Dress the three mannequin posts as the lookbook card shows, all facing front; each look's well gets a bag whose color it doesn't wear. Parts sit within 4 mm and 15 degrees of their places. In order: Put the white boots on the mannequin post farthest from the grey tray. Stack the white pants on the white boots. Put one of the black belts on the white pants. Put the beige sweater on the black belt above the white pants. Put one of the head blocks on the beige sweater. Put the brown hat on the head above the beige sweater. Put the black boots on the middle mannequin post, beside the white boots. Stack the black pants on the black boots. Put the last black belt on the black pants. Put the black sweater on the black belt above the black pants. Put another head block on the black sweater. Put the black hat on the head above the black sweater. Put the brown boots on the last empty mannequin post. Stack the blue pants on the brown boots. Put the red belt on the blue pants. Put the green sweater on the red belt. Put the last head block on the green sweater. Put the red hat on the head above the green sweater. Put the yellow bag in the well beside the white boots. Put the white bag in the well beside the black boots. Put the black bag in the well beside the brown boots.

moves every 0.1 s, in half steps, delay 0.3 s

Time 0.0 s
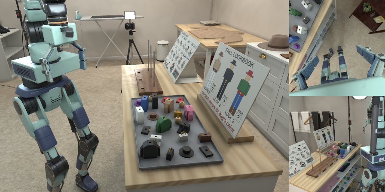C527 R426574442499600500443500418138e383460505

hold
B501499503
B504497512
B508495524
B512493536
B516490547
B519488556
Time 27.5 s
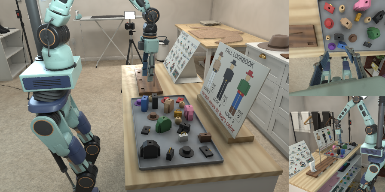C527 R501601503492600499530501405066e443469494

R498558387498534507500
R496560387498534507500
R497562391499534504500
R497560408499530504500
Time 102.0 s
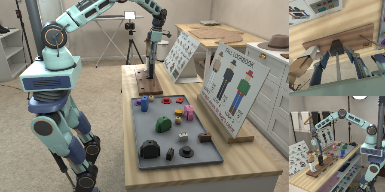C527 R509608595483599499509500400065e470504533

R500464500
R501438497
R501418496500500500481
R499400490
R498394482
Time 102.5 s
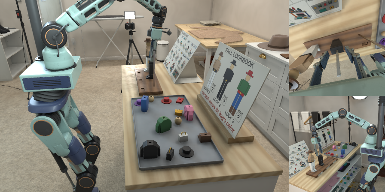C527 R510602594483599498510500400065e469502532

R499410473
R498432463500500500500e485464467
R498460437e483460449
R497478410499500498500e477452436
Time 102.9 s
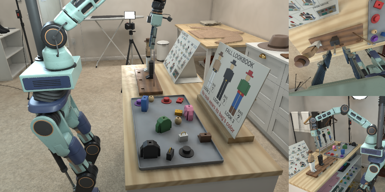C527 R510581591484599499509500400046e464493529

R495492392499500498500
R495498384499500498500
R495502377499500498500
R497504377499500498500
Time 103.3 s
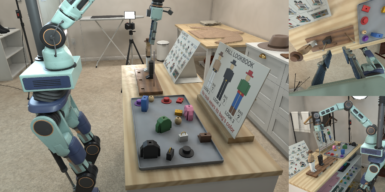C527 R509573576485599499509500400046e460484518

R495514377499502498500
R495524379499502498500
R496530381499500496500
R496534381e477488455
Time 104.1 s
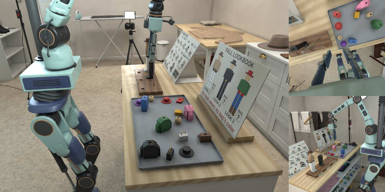C527 R506580523489599500509501400046e443469494

R494536382499500496500
R497538383
R496536381499500496500
R495536379499502496500e500514449
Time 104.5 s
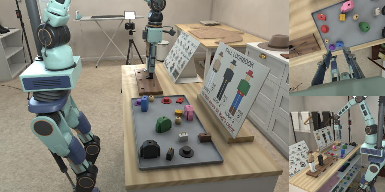C527 R505589495492600501508501400046e440469484

R495536384e501518447
R495536384499500496500e504520448
R495534386e504522448
R496534381499502496500e502526444
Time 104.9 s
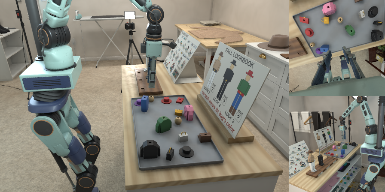C527 R504596472494600501508501400046e440471476

R496536381499502496500e502532444
R496538381e502536442
R495538384499500496500e503540440
R496540387e501542441
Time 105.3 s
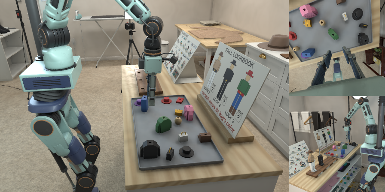C527 R503605443496600501507502400046e441478460

R496544400497502497500
R497546417497502497500
R499538446
R498528469
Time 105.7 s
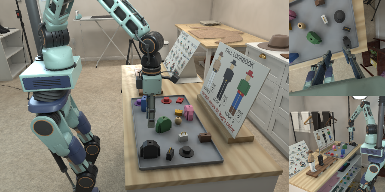C527 R502614419498600501506501400046e442488447

R500516487499500498500
hold
hold
hold
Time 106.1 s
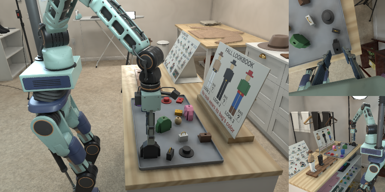C527 R502620411499600501506501400046e443493442

hold
R501510502
R501520502
R500530500
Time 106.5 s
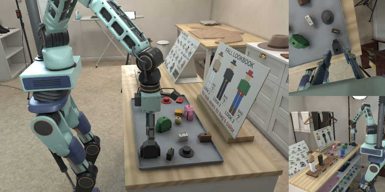C527 R502621411499600501506501400046e443494442

R500532500
R500528500
R500520500499500498476
hold
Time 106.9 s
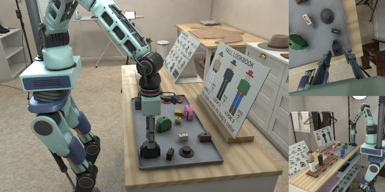C527 R502626411499600501506501400046e445497441

hold
R500500500
hold
hold
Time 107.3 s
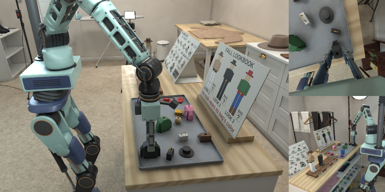C527 R502629411500600501506501400032e445498440

R500498500
R501486502
R501468508500498500500
R501446527500492500500
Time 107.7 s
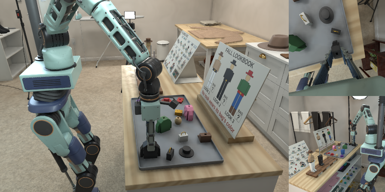C527 R502629411500600501506501400031e445498440

R501434548501486502500
R503430577501480502500
R504434600501476502500
R504442613500472500500
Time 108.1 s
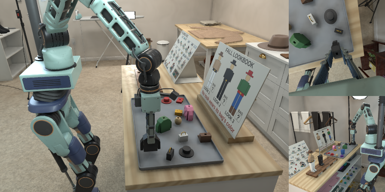C527 R502619417500600500512500401031e442490445

R505450614500472500500e481454551
R505452614501472502500
R502454613503472501500
R503454617503470501500
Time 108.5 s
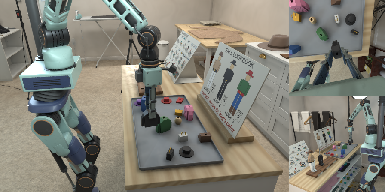C527 R503606440500600499531499405031e438478457

R503454617503470501500
R505454616501470502500
R505452616500470500500
R505454616502472499500
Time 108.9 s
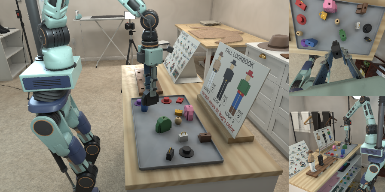C527 R504596464500600500551500414031e435471469

R503454615503472501500
R504454613503472501500e495490529
R505454614502472499500e499494528
R505454614500472500500e503496528
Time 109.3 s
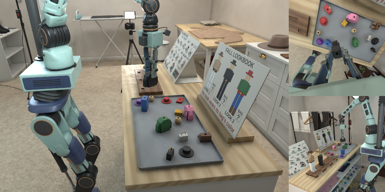C527 R504585490500600500569500427031e433466479

R503454617500470500500
R505454616502470499500
R505454614503470501500
R505454614503472501500
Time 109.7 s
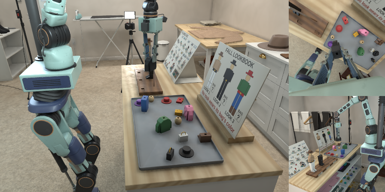C527 R505575515500600499583500444031e433465486

R505456616500472500500
R503464617500470500500
R503472621502470499500
R505484621502470499500
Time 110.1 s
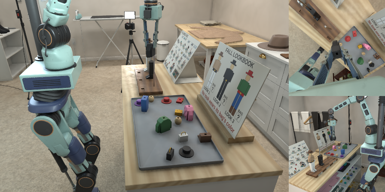C527 R507566537499600500592500460031e437466490

R505490623502468499500e559540550
R504494625502468499500e558544559
R505498621502470499500e551546570
R503506609502474499500e541546571
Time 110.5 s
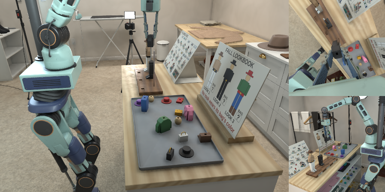C527 R508561567499600499599501486031e451474503

R503518590501478497500e531544561
R501524561501484497500
R501526534502492499500
R502516512
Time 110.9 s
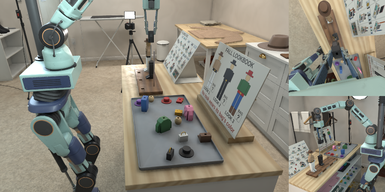C527 R508562588499600499600501504031e459482514

hold
R499498498
hold
hold
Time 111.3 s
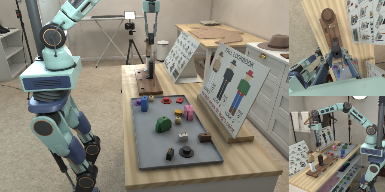C527 R509566595500600500600500510031e462488521

hold
R501506502501498502500
R501512504501498504500
R501516504
R500514500
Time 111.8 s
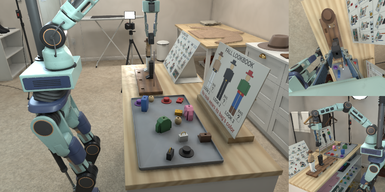C527 R508566595499600500599501510031e462488521

R497520499
R500530500
R501550502
R501564502
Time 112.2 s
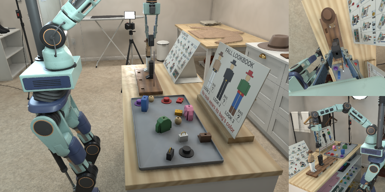C527 R509569595498600500599502510031e463489521

R498574501
R498574501
R501560502
R499546503
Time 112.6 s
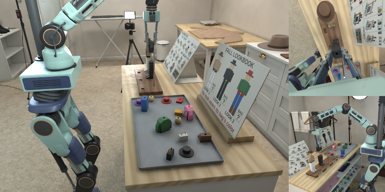C527 R508583595498600500599502510031e466492521

R501528502
R498518501500500500513
hold
hold
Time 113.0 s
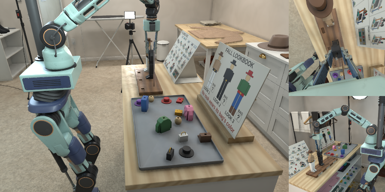C527 R508593595498600500599502510031e468495522

hold
hold
hold
hold
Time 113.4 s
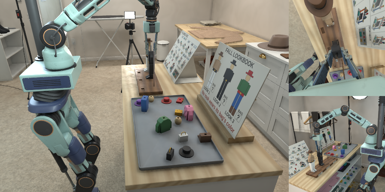C527 R508595595498600500599502510032e469496523

hold
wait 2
R501486496
R500468487500502500500
R499450466500506500503e487470468
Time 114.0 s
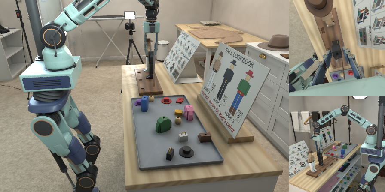C527 R508595595498600500599502510044e469496523

R500438443500510500503e479458450
R500434418500514500500e468446437
R497438402500518500500e458440430
R497448391498518501500e451442428
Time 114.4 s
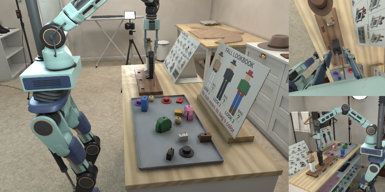C527 R508587590498600500600502507047e466490516

R497460389498518501500e451452434
R497482402498518501500
R497502410498516501500
R499534427498512501500
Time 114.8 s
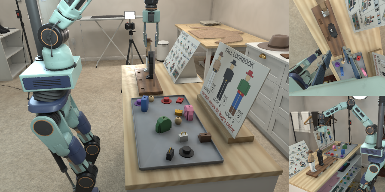C527 R508575571499600501600501496047e458479504

R499562435498510501500
R499586439498510501500
R499598433500512500500
R498602431500512500500
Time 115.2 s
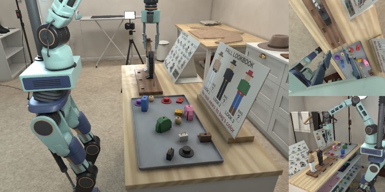C527 R507578550499600500599501484047e450474493

R498602431500512500500
R499602433500512500500e532532475
R497600435499512498500e535536478
R498594444499510498500
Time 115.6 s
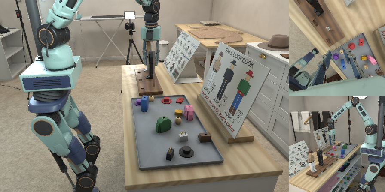C527 R507596538499600500597501477047e453477489

R498584456499508498500
R499562473
R499540485
R500520494
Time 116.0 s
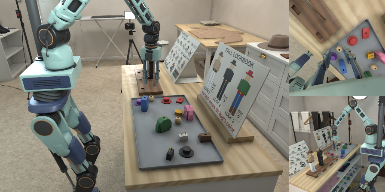C527 R506618524499600501595501468047e461484484

R499504498
hold
hold
R502512499
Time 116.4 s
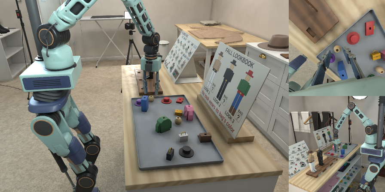C527 R506628520500600501594501467047e465489484

R502524499498502501500
R500534500
R498536501500500500500
R500532500
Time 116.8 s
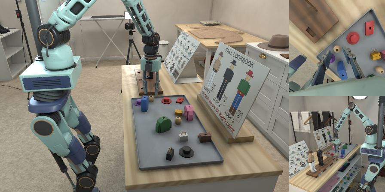C527 R506629520500600500594500467047e466489485

R500522500500500500476
R500512500
hold
hold
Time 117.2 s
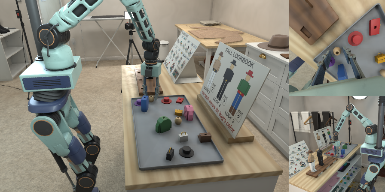C527 R506637520499600500594501466047e470494487

hold
hold
R500496500
R501484502
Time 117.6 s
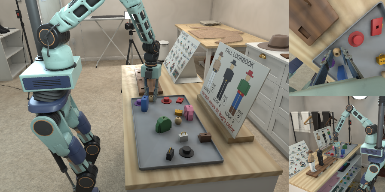C527 R506638520499600500594501466031e470494487

R499466504
R500440513
R499418523
R501400540
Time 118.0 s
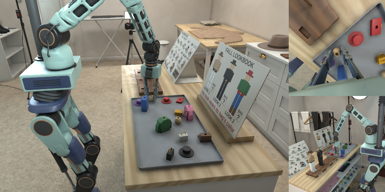C527 R506636520499600500594501466031e470494487

R502394550e456456502
R503390560
R503390565
R501390567
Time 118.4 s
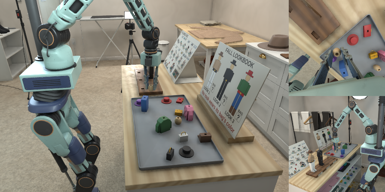C527 R506620525500600500594500466031e461484487

R503392566
R503392566
R501398567
R502418563
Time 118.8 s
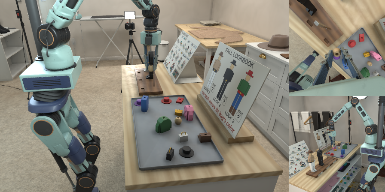C527 R506596538500600499594500466031e453476491

R503438566
R503466583e526516533
R503486604
R505494616
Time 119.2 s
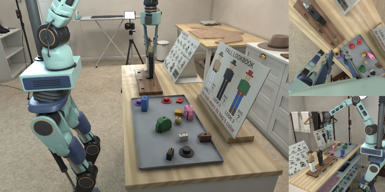C527 R507573554500600499594500466031e448472498

R505498621
R501508611
R503520590
R501526561
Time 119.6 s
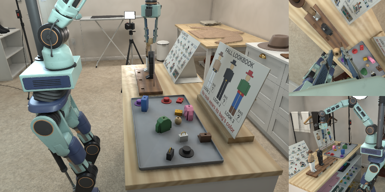C527 R508569577499600499594501466031e457480512

R502528531
R500518513
hold
hold
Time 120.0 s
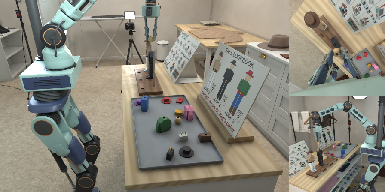C527 R508573593499600499594500466031e461486522

hold
R501506502502500499500
R501514502
R500516500502500499500
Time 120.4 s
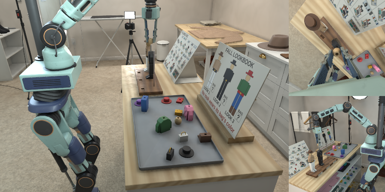C527 R508575595500600499594500466031e462487523

R503514501
R502520499
R500530500
R500538500e512514498
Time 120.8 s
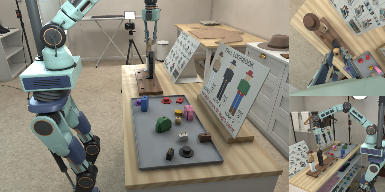C527 R508578595500600501594500466031e462487523

R500538500
R501532502
R501520502500500500513
R500510500
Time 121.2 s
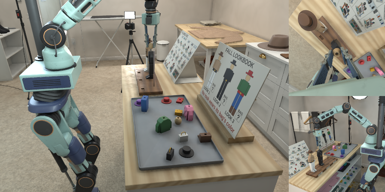C527 R508584595500600501594500466031e463489523

hold
hold
hold
hold
